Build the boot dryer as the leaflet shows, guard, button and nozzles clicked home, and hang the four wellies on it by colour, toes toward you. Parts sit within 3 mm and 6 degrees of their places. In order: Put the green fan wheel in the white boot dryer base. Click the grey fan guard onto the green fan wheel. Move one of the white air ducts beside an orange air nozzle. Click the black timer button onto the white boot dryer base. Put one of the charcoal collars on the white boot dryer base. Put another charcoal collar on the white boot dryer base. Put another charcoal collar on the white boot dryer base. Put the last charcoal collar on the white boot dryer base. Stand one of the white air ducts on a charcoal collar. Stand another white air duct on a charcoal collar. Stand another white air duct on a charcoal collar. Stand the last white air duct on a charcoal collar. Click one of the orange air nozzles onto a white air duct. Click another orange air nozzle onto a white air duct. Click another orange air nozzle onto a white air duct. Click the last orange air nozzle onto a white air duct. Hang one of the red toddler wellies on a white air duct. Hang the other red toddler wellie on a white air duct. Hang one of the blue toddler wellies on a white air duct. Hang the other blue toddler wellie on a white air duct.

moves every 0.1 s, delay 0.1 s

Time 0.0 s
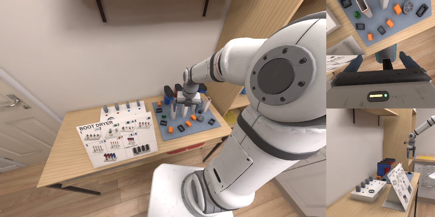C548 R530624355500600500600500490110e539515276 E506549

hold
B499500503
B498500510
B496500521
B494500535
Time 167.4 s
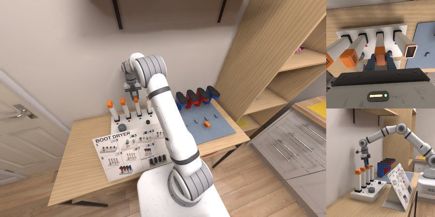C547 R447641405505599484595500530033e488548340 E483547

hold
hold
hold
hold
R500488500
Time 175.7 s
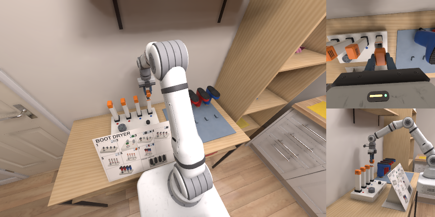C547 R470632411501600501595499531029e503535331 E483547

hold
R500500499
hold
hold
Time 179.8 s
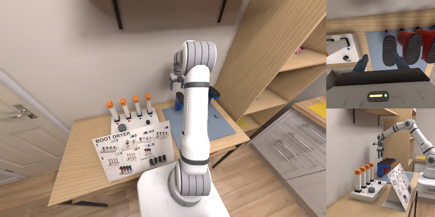C547 R527632426499600502596500529075e525537338 E483547

R554513513
R553516513
R549519512
R536521508
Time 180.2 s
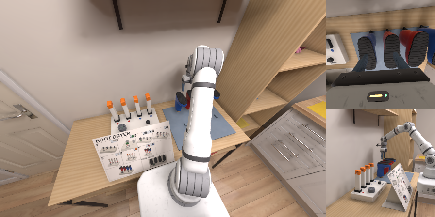C547 R550639432499600501596500529075e536544345 E483547

R521521504
R508513502
hold
R500500500
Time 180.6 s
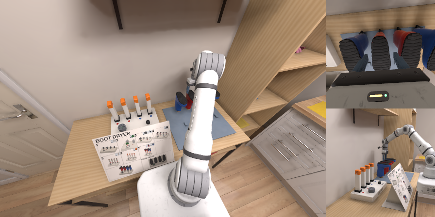C547 R558646434500600502596500529075e541549349 E483547

hold
R500501500
R499506500499500500500
R499513499
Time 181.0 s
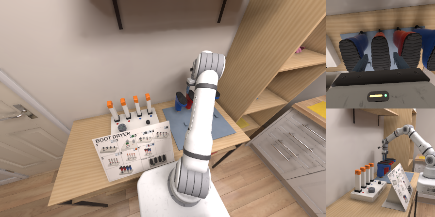C547 R558646434500600502596500529075e541549349 E483547

R500517499499500500500
R500518499
R500516500
R500514500
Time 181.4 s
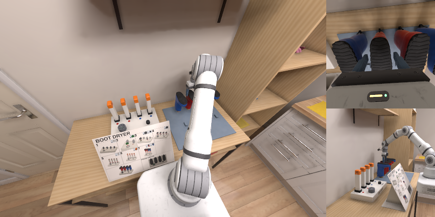C547 R558653434500600500596500529075e542552351 E483547

R500508500
hold
hold
R500500500500500500478
hold
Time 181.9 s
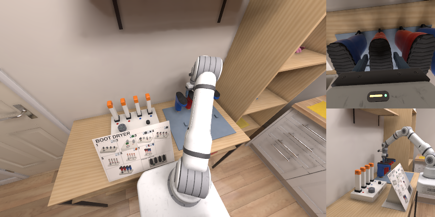C547 R558656434500600500596500529075e542554353 E483547

hold
hold
hold
hold
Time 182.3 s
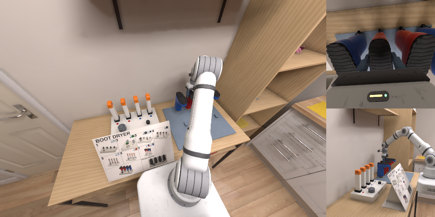C547 R558656434500600500596500529062e542554353 E483547

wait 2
R500486500
R500471500
R500455499
R500447499
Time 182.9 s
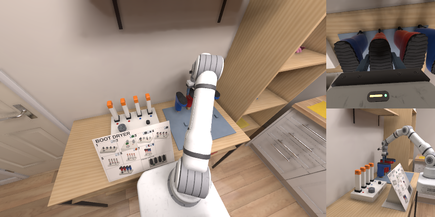C547 R558648434500600500596500529062e541552351 E483547

R500442500
R500442500
R500443500
R499444499
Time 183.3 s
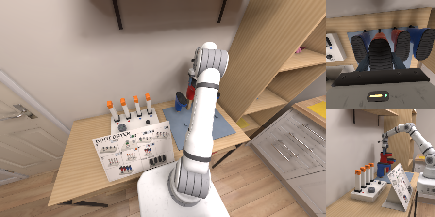C547 R558624434500600500596500529062e540545345 E483547

R494444498
R486446496
R475452493
R465460490
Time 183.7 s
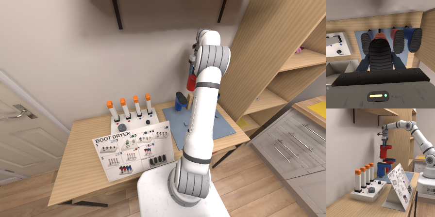C547 R554601433500600500596500529062e538541341 E483547

R456469488
R451477486
R448485485
R447490485
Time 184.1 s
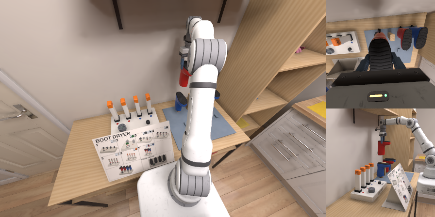C547 R535589427500600500596500529062e530535335 E483547

R446493485
R445494485
R445495484
R446496484
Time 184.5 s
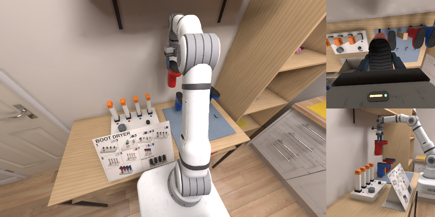C547 R512586421500600500596500529062e522530328 E483547

R446498485
R446499485
R446499485
R446500484
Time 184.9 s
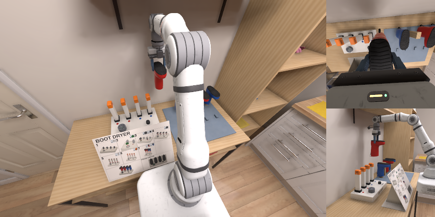C547 R489586414500600500596500529062e514528324 E483547

R445502484
R445503485
R446503485500499500500
R446503485
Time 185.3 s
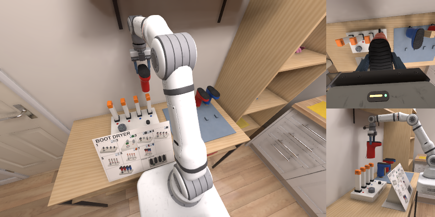C547 R465587407500600500596500529062e505529322 E483547

R446504485
R446506485
R446506485
R446506484
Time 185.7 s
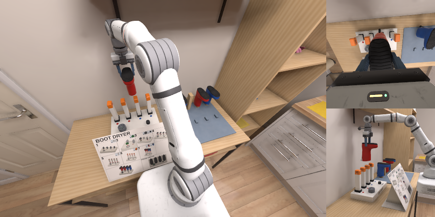C547 R442589401500600500595499530062e495532323 E483547

R446507484
R447508485
R447509486
R449510486
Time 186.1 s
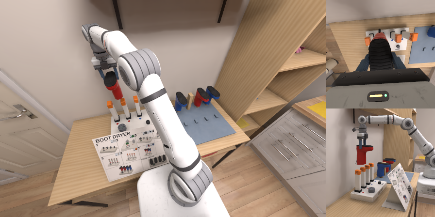C547 R419593394500600501595500530062e483539324 E483547

R460511488
R474510492
R488506496
hold
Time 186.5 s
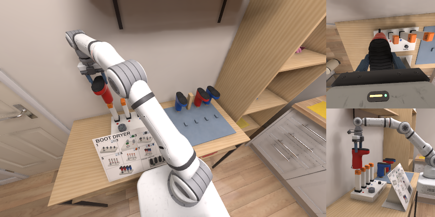C547 R404597390500600500595500530062e472547326 E483547

hold
hold
hold
hold
R501506499499500500500
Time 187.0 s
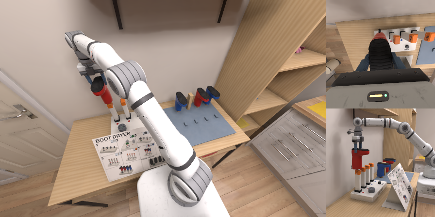C547 R403598390500600500595500530062e471547326 E483547

R501512499
R501514499
R500514500
R500521499
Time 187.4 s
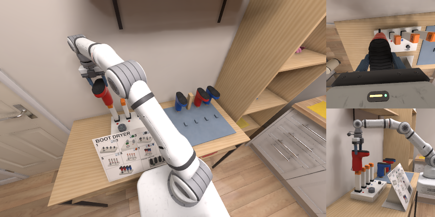C547 R404602389500600500595500530062e472547326 E483547

R500531500
R500539500
R501543500
R501545499
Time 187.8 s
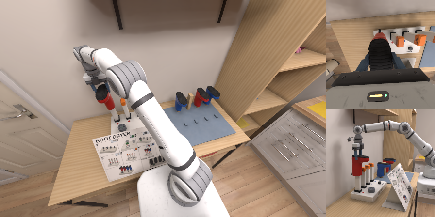C547 R403614390500600500595500530062e471548326 E483547

R501544499
R500538499
R500531500
R500520500
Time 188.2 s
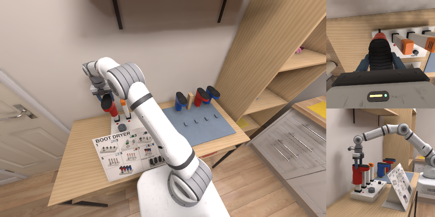C547 R404633389500600500595500530062e470550328 E483547

R500510500
R500503499
hold
hold
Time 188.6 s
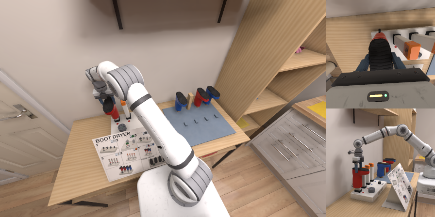C547 R403639389500600500595500530062e469552329 E483547

hold
R501501500500500500513
hold
hold
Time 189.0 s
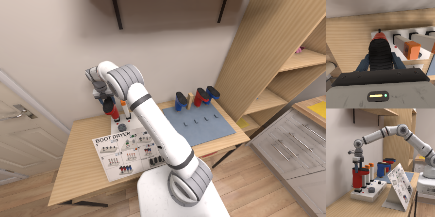C547 R404639389500600500595500530066e469552329 E483547

hold
hold
hold
R500486499
R501473500
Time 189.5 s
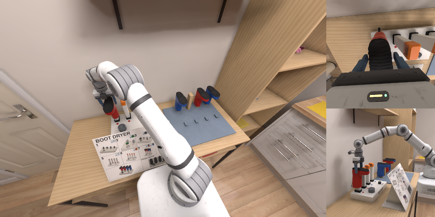C547 R404639389500600500595500530075e469552329 E483547

R506461502
R515459504
R530466508
R544478512
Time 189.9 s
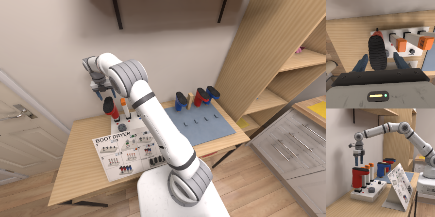C547 R408623391500600500595500530075e473547327 E483547

R552491515
R553499515
R553504515
R554506515
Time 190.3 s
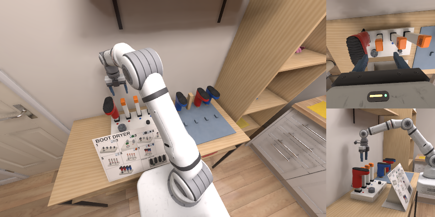C547 R430620397499600500595500530075e484539326 E483547

R554508515
R554509515
R553508515
R554508515
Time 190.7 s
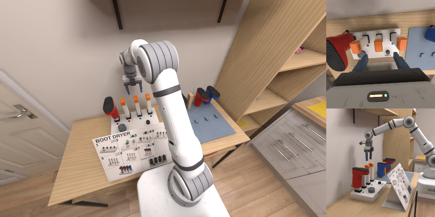C547 R453623404500600500595500530075e495534327 E483547

R554508515
R553508515
R553508515
R553508515
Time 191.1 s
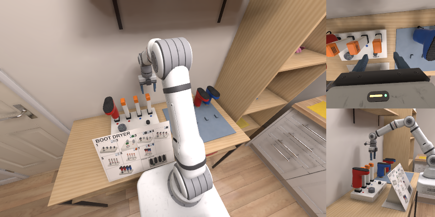C547 R475627410500600500595500530075e505533329 E483547

R554508515
R554508515
R553508515
R553508515501500500500
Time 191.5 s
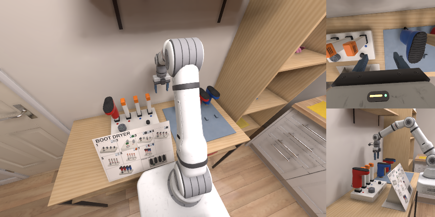C547 R498631417500600500595500530075e513534333 E483547

R553508515
R554508515
R554508515
R553508515
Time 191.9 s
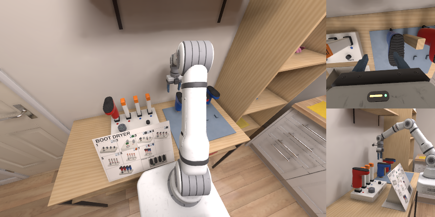C547 R521634424499600501595501530075e523536337 E483547

R553508515
R553508515
R553508515
R553508515
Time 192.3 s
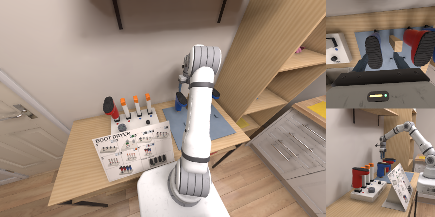C547 R544638430499600500595501530075e533542343 E483547

R554508515
R554508515
R553509515
R550509514
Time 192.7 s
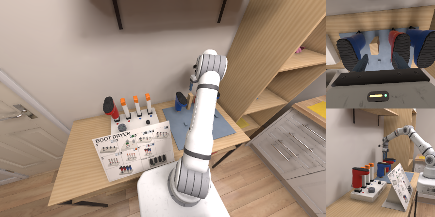C547 R567641437499600500595501530075e544551350 E483547

R539510511
R527510508
R513507504501500499500
hold
